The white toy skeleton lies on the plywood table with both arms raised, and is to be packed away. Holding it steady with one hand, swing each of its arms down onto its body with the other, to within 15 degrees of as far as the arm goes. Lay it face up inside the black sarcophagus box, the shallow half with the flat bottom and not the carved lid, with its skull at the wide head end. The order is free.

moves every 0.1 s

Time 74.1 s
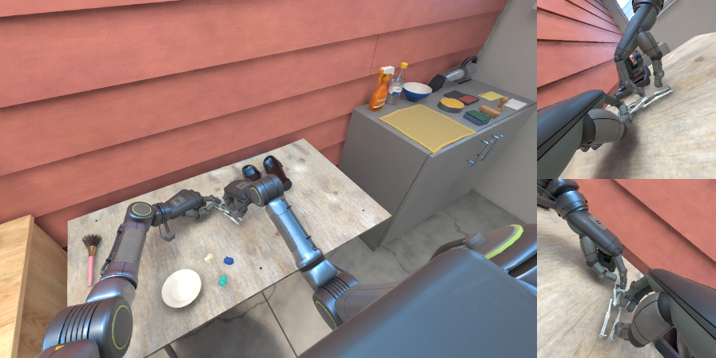C544 R474674397491599510435486575028t518533648i528578649m507579649r489548578l475546571e544652310 L444682399527591530441541430000t539407613i530381648m506452576r488456570l474455565e424623288

R501499499 L497486493i499524503
R501491499 L495481486i500518503
R499484500500497498500 L490480473i501509501
R497478501502494498500 L485481460t499500499i502495500
R495478501504489498500i499498500 L481485449i503483497
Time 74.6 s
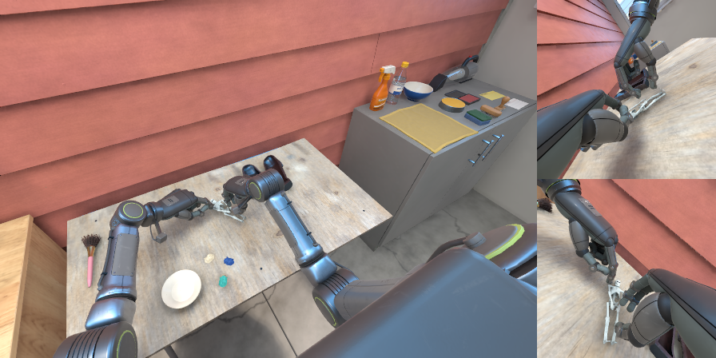C544 R474670396492599510433487573029t518533648i529581650m507579649r489548578l475546571e545651310 L442676391524593528440537429000t540408614i530397651m506452576r488456570l474455565e427632278

R493483503505486498500i499498499 L478488445500500500500i503480496
R492488504506483498500 L480491450i502483496
R491492506507481498500 L484493460i502487496
R490493506508479498500 L490495473i501491497
R491494507509478498500
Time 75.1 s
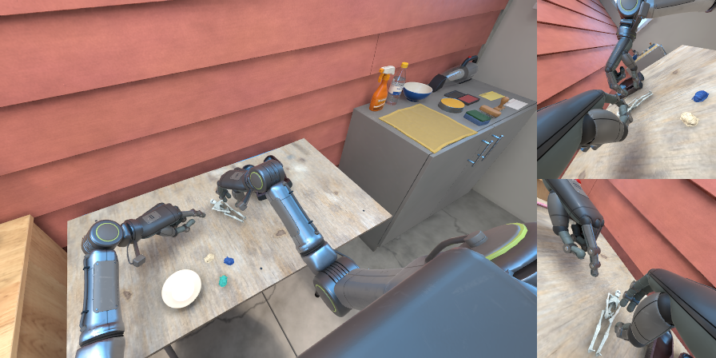C544 R471665399492598517417484554028t518533648i528579649m507579649r489548578l475546571e546648317 L434672374524593529440537429000t539407612i534371645m506452576r488456570l474455565e427643263

R491494507509478498500
R491495506508478498500
R491495506508479498500
R492495505507481498500
R494495504506485499500
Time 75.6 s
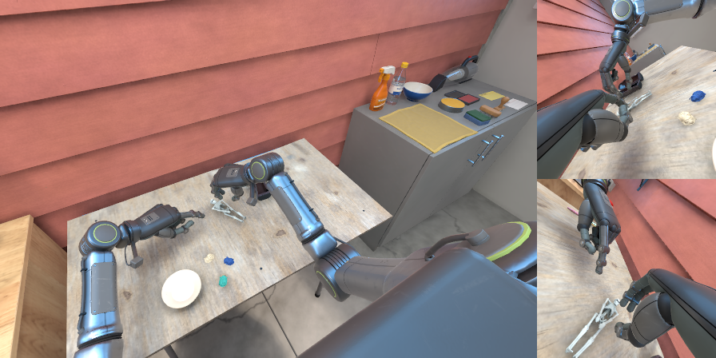C544 R467663403488596526404483521028t518533648i528579649m507579649r489548578l475546571e547645324 L433672372524593528440537429000t539407612i534369644m506452576r488456570l474455565e427643262

R496496502504490499500
R498498501502494500500
hold
hold
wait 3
R500499498 L500499498
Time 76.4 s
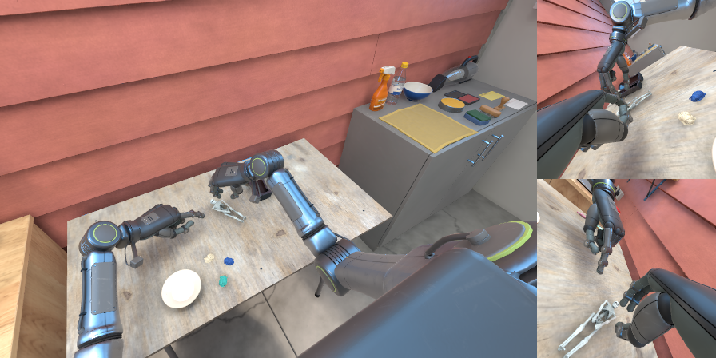C544 R466662404487595528403482514028t518533648i528579649m507579649r489548578l475546571e547644327 L433672372524593528440537429000t539407612i534369644m506452576r488456570l474455565e427643262

R500498497
hold
L500498498
hold
hold
hold
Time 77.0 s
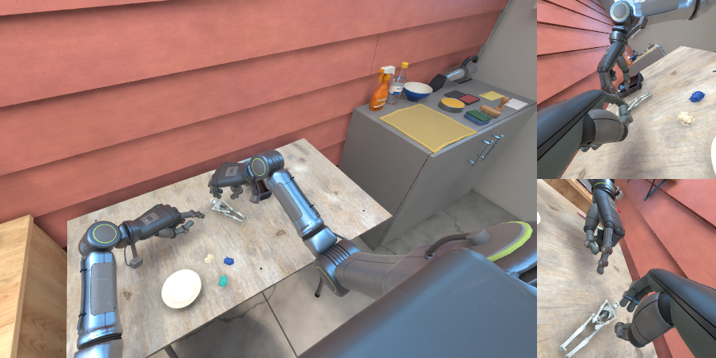C544 R466662403487595528403482514028t518533648i528579649m507579649r489548578l475546571e547644326 L433671372524593528440537429000t539407612i534369644m506452576r488456570l474455565e427643262

hold
Rt500495501i500506502m500496497
Rt499482502i497521503m499481483
Rt500469502i496530502m499472460
Rt501466499i493532498m500479448
Rt500472496i493525495m501492463
